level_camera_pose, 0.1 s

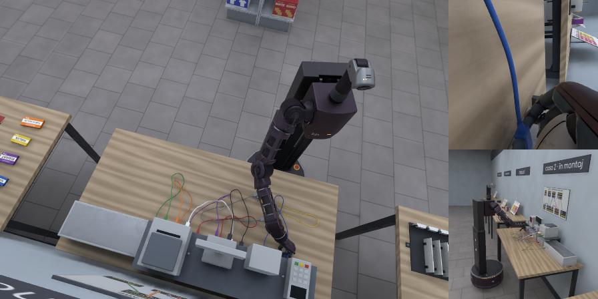R 384 1391 88, -12 73 -67, 98 -1 -18, 4, tips 15 28 91, 16 51 92, 6 38 53, -9 36 47, -18 35 43. Base. Camera 2210, 5 90 43, 100 -6 0
R596848272488573433598499482004t500500500i500500500m500500500r500500500l500500500 B500500500

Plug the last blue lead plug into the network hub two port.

R596847271488573432598500482000t500524481i505477483m500499501r500499500l500500501
